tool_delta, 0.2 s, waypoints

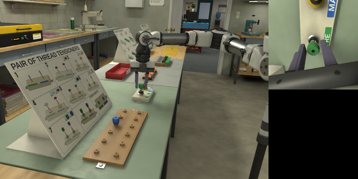R 44 332 1045, -1 100 0, 100 1 4, 33. Camera 399, 1 32 95, 100 -3 0

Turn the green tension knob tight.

R499500499500500443500
